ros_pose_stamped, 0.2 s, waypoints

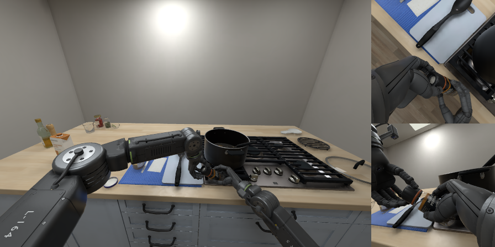R 596 -108 122, 36 83 -43, 88 -15 46, 37, tips 12 14 104, 17 64 106, 4 64 105, -11 63 102, -23 64 92. L 590 -62 156, 14 -75 -64, -23 -65 72, 33, tips 13 -18 104, 18 -63 105, 3 -63 105, -10 -57 102, -23 -59 91. Camera 148 3 543, 93 5 -36, 5 -100 0
right_pose: {position: {x: 0.5961, y: -0.1076, z: 0.1218}, orientation: {x: -0.561, y: -0.632, z: -0.508, w: 0.166}}
right_gripper: {position: 0.0368}
right_thumb: {thumb_x: 0.0118, thumb_y: 0.0145, thumb_z: 0.1043}
right_index: {index_x: 0.0172, index_y: 0.0640, index_z: 0.1057}
right_middle: {middle_x: 0.0036, middle_y: 0.0637, middle_z: 0.1053}
right_ring: {ring_x: -0.0109, ring_y: 0.0635, ring_z: 0.1025}
right_little: {little_x: -0.0229, little_y: 0.0636, little_z: 0.0916}
left_pose: {position: {x: 0.5905, y: -0.0616, z: 0.1562}, orientation: {x: 0.903, y: -0.077, z: 0.110, w: 0.409}}
left_gripper: {position: 0.0327}
left_thumb: {thumb_x: 0.0131, thumb_y: -0.0178, thumb_z: 0.1041}
left_index: {index_x: 0.0182, index_y: -0.0630, index_z: 0.1053}
left_middle: {middle_x: 0.0031, middle_y: -0.0632, middle_z: 0.1052}
left_ring: {ring_x: -0.0104, ring_y: -0.0568, ring_z: 0.1021}
left_little: {little_x: -0.0229, little_y: -0.0590, little_z: 0.0915}

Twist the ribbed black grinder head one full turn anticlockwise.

right_pose: {position: {x: 0.5962, y: -0.1064, z: 0.1209}, orientation: {x: -0.561, y: -0.632, z: -0.508, w: 0.166}}
right_gripper: {position: 0.0382}
right_thumb: {thumb_x: 0.0115, thumb_y: 0.0141, thumb_z: 0.1042}
right_index: {index_x: 0.0172, index_y: 0.0648, index_z: 0.1055}
right_middle: {middle_x: 0.0036, middle_y: 0.0646, middle_z: 0.1052}
right_ring: {ring_x: -0.0109, ring_y: 0.0655, ring_z: 0.1025}
right_little: {little_x: -0.0229, little_y: 0.0656, little_z: 0.0916}
left_pose: {position: {x: 0.5897, y: -0.0616, z: 0.1565}, orientation: {x: 0.901, y: -0.076, z: 0.110, w: 0.412}}
left_gripper: {position: 0.0177}
left_thumb: {thumb_x: 0.0155, thumb_y: -0.0448, thumb_z: 0.0951}
left_index: {index_x: 0.0172, index_y: -0.0465, index_z: 0.1011}
left_middle: {middle_x: 0.0037, middle_y: -0.0538, middle_z: 0.1031}
left_little: {little_x: -0.0229, little_y: -0.0597, little_z: 0.0914}
